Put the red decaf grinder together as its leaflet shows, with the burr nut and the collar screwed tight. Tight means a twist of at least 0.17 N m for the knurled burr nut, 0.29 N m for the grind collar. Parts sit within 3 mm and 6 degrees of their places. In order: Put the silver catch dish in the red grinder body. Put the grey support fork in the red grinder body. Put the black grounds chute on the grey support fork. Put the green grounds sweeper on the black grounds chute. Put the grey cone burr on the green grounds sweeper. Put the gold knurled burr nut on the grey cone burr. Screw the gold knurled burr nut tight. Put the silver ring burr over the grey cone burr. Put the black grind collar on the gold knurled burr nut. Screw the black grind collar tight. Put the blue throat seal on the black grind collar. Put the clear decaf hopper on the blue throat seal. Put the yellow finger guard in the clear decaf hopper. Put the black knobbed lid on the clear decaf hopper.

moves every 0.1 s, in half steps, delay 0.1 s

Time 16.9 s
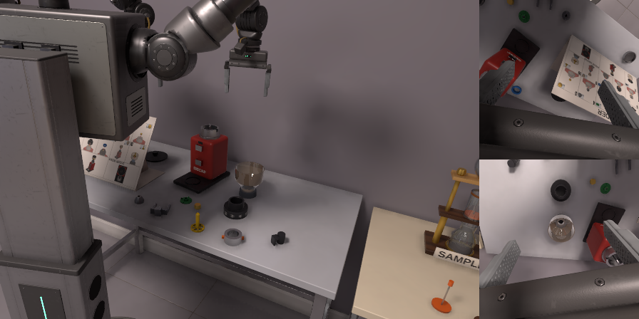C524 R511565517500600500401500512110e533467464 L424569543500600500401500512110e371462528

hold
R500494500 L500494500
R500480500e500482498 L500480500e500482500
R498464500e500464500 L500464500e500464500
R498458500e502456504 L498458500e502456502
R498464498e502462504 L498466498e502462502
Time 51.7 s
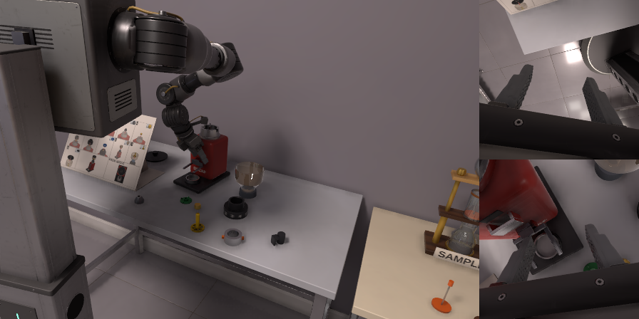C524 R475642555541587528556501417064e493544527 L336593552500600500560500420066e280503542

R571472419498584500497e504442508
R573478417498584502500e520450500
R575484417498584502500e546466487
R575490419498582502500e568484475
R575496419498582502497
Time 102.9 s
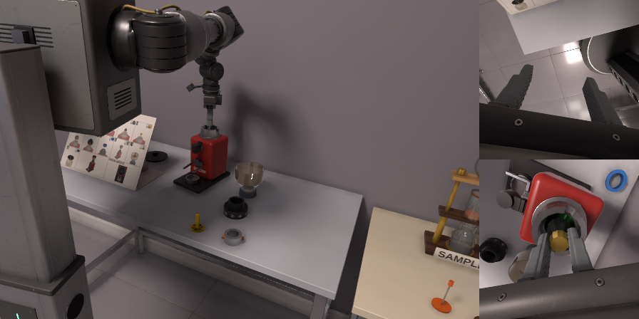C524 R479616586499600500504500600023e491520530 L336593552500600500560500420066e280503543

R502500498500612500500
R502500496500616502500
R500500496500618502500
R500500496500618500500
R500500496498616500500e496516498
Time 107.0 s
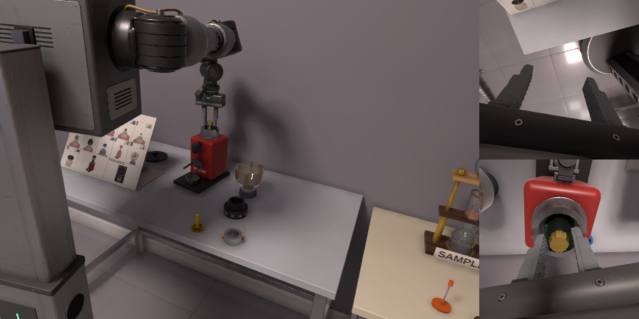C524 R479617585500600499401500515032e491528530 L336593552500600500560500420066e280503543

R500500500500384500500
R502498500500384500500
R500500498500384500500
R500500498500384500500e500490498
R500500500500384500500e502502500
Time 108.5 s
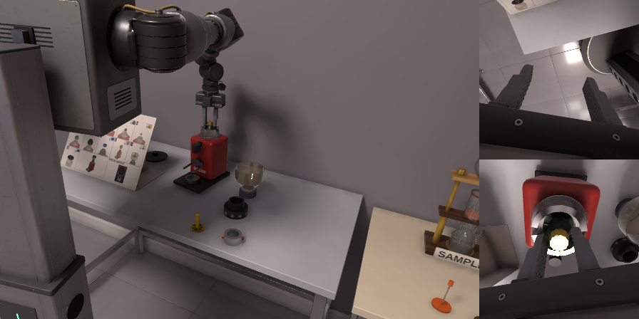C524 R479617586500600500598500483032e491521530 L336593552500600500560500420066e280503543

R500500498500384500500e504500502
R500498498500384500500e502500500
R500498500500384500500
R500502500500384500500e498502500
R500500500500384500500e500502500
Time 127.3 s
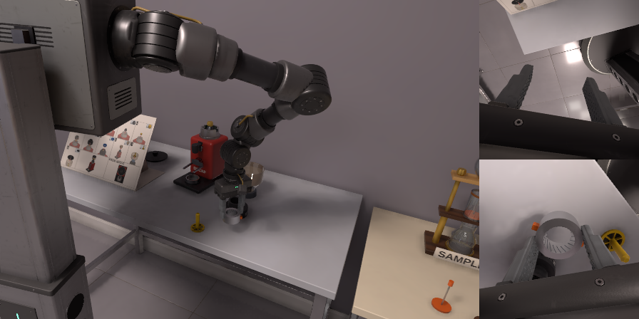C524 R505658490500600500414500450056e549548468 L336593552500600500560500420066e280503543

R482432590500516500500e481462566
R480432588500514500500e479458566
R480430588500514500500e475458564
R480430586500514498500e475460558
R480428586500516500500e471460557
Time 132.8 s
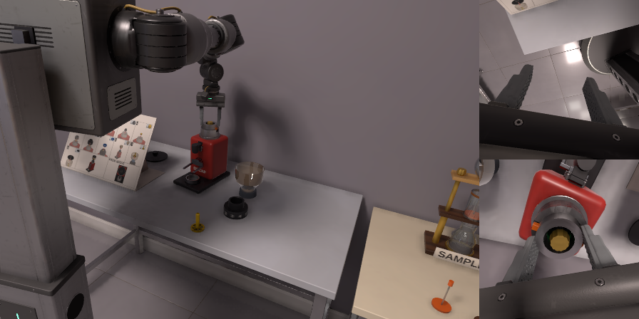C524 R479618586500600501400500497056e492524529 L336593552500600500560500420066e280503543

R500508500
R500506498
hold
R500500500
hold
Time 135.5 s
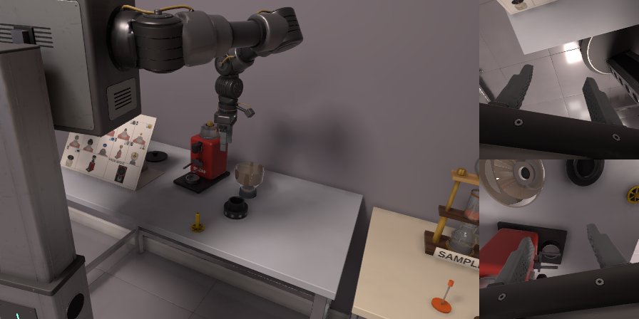C524 R498622538500600501486501401070e532517503 L336593552501600500560500420066e280503543

R541564423500418500500e543550443 Le498500500
R535574431500418500500e533548451
R531580441500420500500e525558456
R525578456500428498500e513556470
R517572470500438498500e504548484
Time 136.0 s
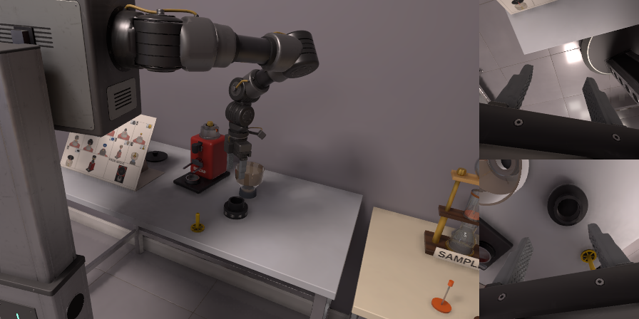C524 R508640521500600500554500416073e542530490 L336593552500600500560500420066e280503543

R510556484500454500500
R502536494500470500500
R498516500e500518494
Re502510494
hold
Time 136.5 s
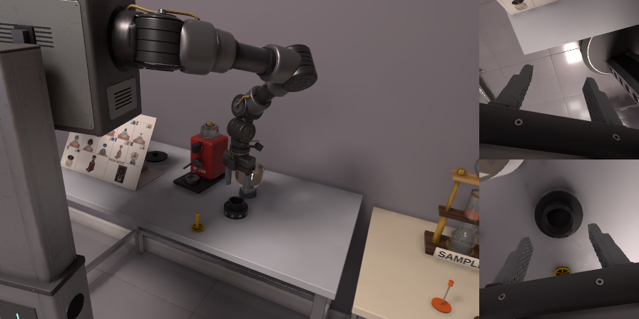C524 R509651518500600500577500436073e542539488 L336593552500600500560500420066e280503543

hold
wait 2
R500500500
hold
R500506500
R500514500
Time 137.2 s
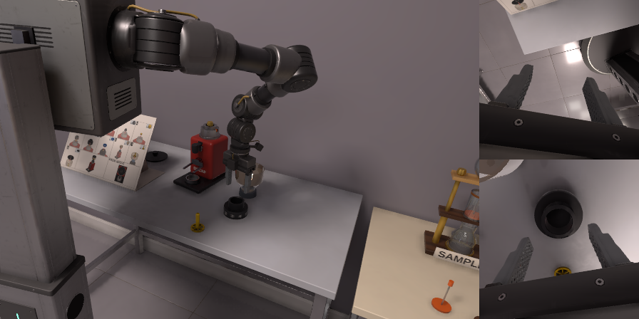C524 R509651518500600500576500435073e542539487 L336593552500600500560500420066e280503543

R500530500
R500550500500498500500
R498560500
R500558500
R500546500
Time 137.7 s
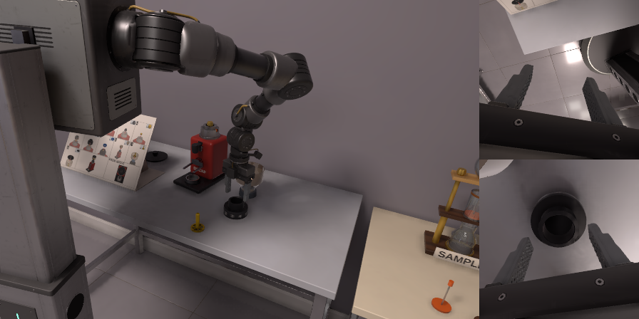C524 R509661518500600500577500436073e540546489 L336593552500600500560500420066e280503543

R500536500
R500522500
hold
hold
hold
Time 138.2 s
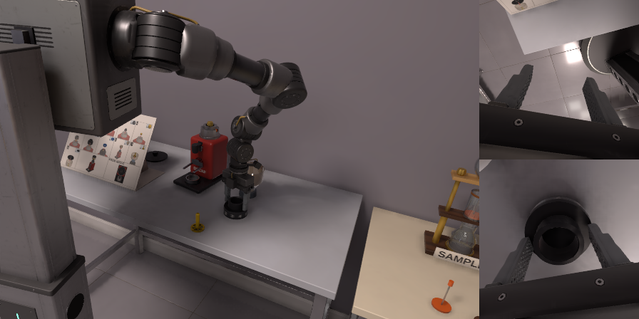C524 R509669518500600500577500436073e537551490 L336593552500600500560500420066e280503543

hold
R500500500500500500494
hold
hold
R500500500500500500494
hold
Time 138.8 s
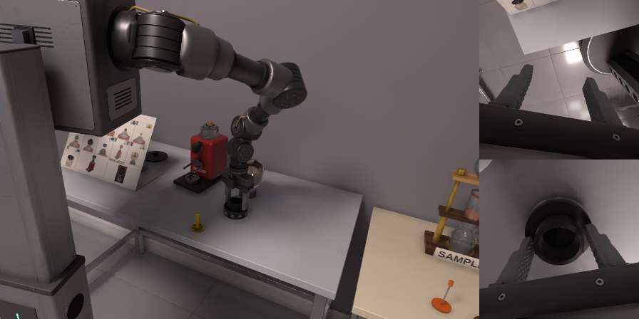C524 R509669518500600500577500436061e537551490 L336593552500600500560500420066e280503543

R500500500500500500494
hold
R500500500500500500494
hold
R500500500500500500494
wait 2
R500488500
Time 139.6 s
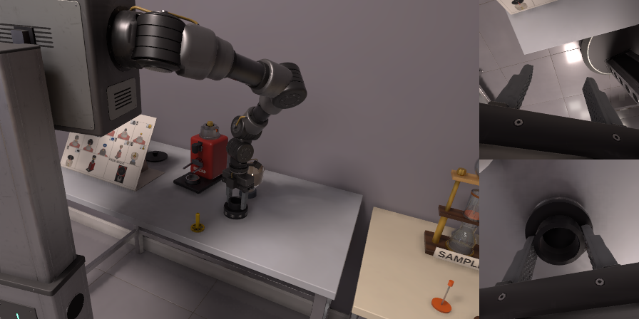C524 R509669518500600500577500436057e537551490 L336593552500600500560500420066e280503543

R498474500500498500500
R494452504500488500500e510462504
R490434508500474500500e510450508
R482414520500456500500e510446508
R472406527500442500500e506448510
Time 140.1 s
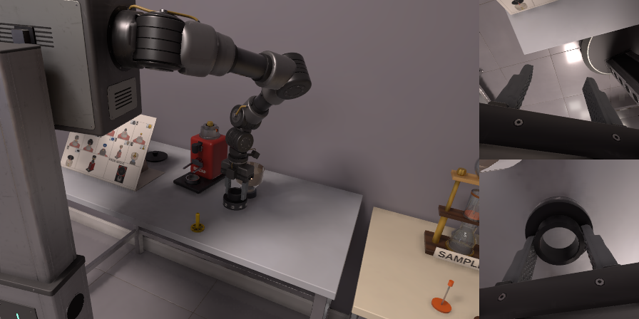C524 R508658519500600500584500446057e539545490 L336593552500600500560500420066e280503543

R467402537500434500500e498444520
R465402543498432500500e489438532
R463406547498432500500e479438540
R463408551498432500500e475436540
R465412557500432500500e471434543
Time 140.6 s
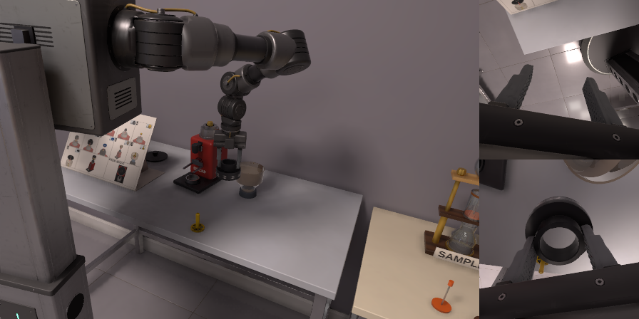C524 R500633529500600500600500503057e538530496 L336593552500600500560500420066e280503543

R467416563500432500500
R471422571500434500500
R473426578500434500500
R475432582500434500500
R478436584500432500500
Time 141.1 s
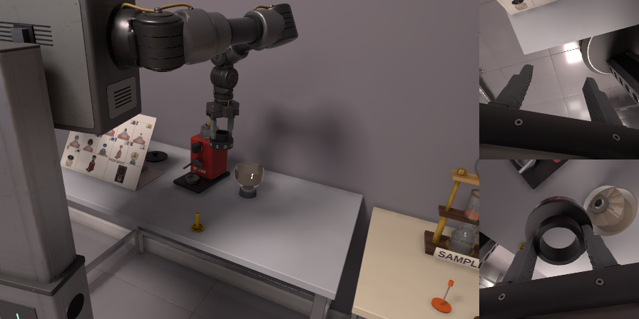C524 R492612547500600500581500559057e529514507 L336593552500600500560500420066e280503543

R476440588500432500500
R474446592500432500500
R468462597500434500500
R464478597502436500500
R464496589502456500500
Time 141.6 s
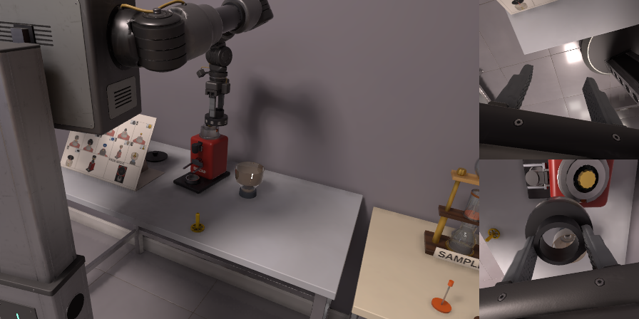C524 R485600571499600499533501594057e511505519 L336593552500600500560500420066e280503543

R469508575502478498500
R481516548
R488516526
R498510510
hold
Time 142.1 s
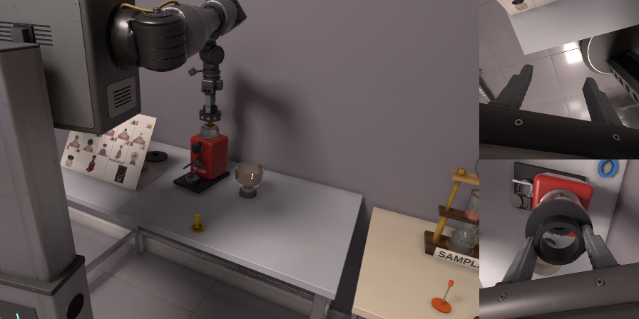C524 R479602586500600500518500598057e492509528 L336593552500600500560500420066e280503543

hold
hold
hold
hold
R498506500
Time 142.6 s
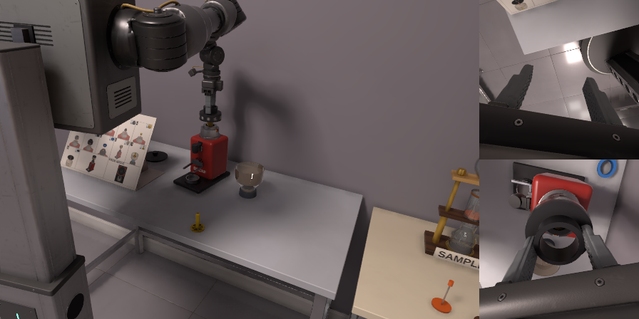C524 R479602586500600500518500598057e492509529 L336593552500600500560500420066e280503543

R498516500
R500528500
R500536500
R500534500
R500522500
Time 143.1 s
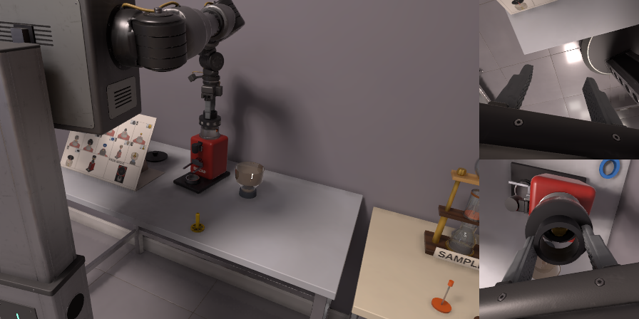C524 R479608586500600500518500598057e491513529 L336593552500600500560500420066e280503543

R500510500
hold
hold
hold
R502500500500500502500
R502504498
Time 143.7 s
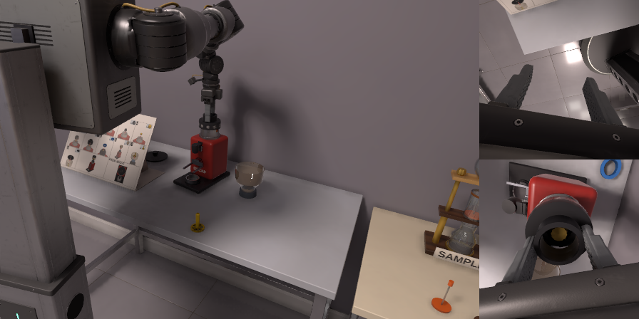C524 R479611586500600500518500598057e491515530 L336593552500600500560500420066e280503543

R502508498
R500510500
R500510500
R500512500
R500512498e504516500
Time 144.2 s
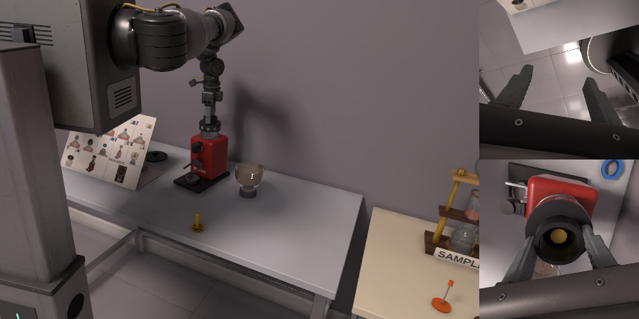C524 R479613586499600500518500598057e491517530 L336593552500600500560500420066e280503543

R500500500e500498500
Re500494500
hold
hold
hold
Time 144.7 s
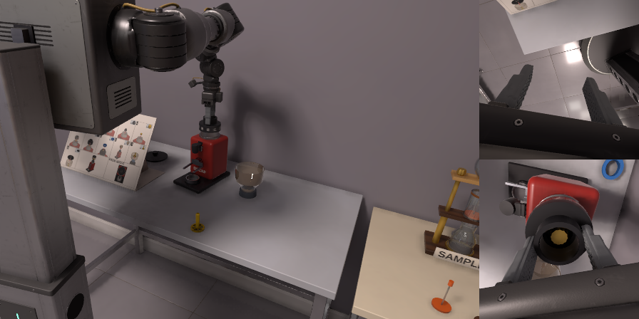C524 R479613586499600500518500598057e491517530 L336593552500600500560500420066e280503543

hold
R500500500500504500500
R500500500500524500500
R500500500500552500500
R500500500500582500500
R500500500500602500500
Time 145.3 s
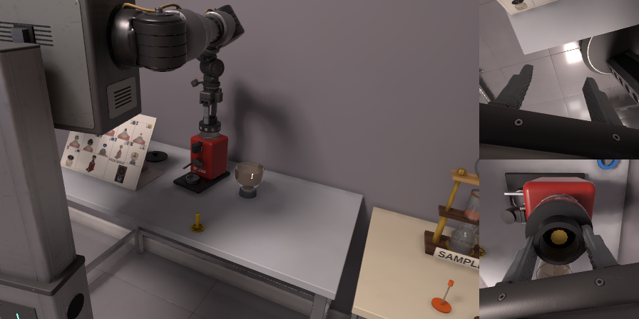C524 R479613586499600500542500591057e491518530 L336593552500600500560500420066e280503543

R500500500500612500500
R500500500500614500500
R502500500500614500500
R502500500500614500500e502514498
R502500498500616500500e504504500
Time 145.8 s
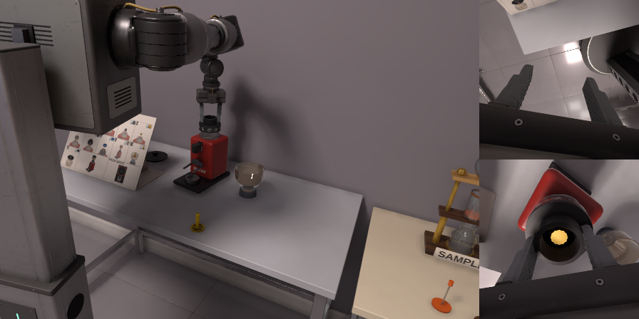C524 R479613586500600500599500513057e492524529 L336593552500600500560500420066e280503543

R500500498500616500500e502498498
R500500498500616500500e500496502
R500500498500614500500
R500500498500614500500e500502500
R500500498500616500500e500498500
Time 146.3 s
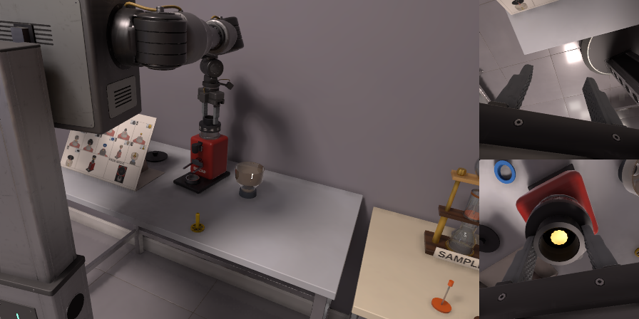C524 R479613586500600500562500422057e492525529 L336593552500600500560500420066e280502543

R500500498500616500500e498494502
R500500498500616500500
R500500498500614500500e498498502
R500500498500614500500e498494502
R500500498500616500500
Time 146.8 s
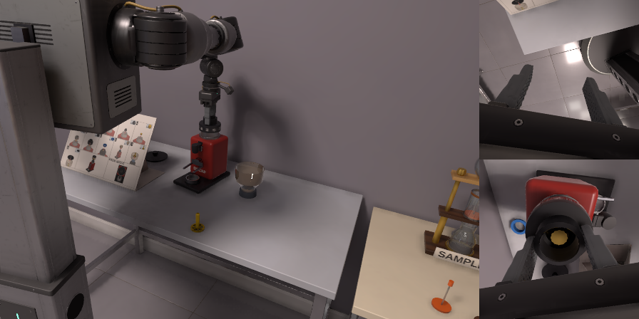C524 R479614586500600500465500406057e492525529 L336593552500600500560500420066e280502543

R500500498500616500500e500504502
R500500498500614500500e500496500
R500500498500616500500e500500500
R500500500500616500500e498502498
R500500500500612500500e498502498
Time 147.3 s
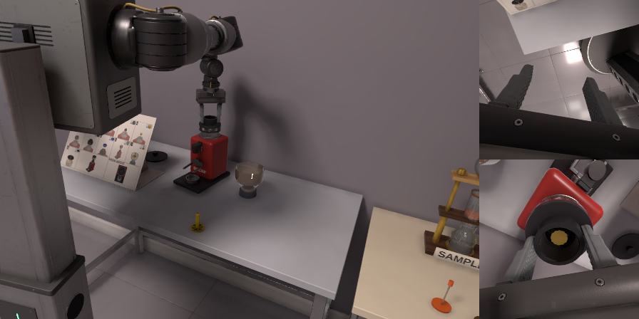C524 R479614586500600499401500483057e492525529 L336593552500600500560500420066e280503543

R500500500500594500500
R500500500500572500500
R500500500500540500500
R500500500500514500500
hold
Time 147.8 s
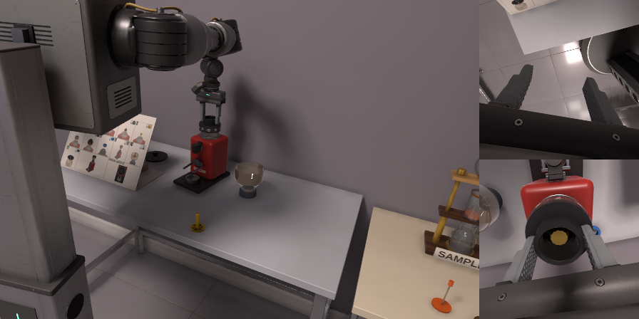C524 R479614586500600499410500544057e491526529 L336593552500600500560500420066e280503543

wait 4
R498500500
hold
hold
R498502500500500500510
hold
hold
hold
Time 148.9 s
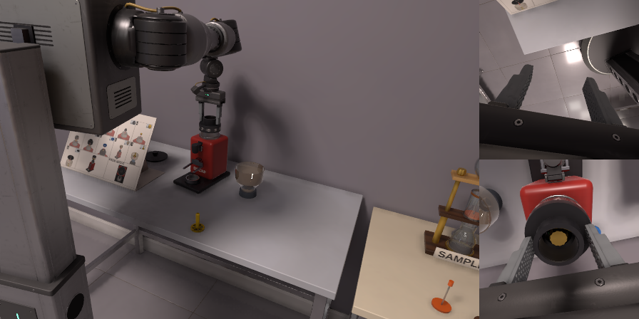C524 R479614586500600499411500545067e491527530 L336593552500600500560500420066e280503543

R502500500500486500500
R502498500500460500500
R500498500500430500500
R500498500500404500500e498478500
R500500500500386500500
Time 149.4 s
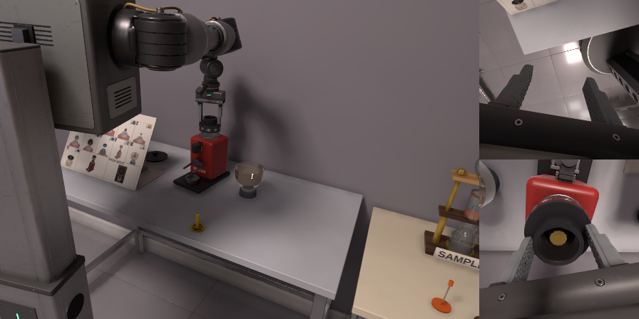C524 R479614586500600499401500511067e491526530 L336593552500600500560500420066e280503543

R500500500500380500500
R500500500500378500500e496470502
R500498500500378500500
R500498498500380500500e498486498
R500500498500380500500e504498500
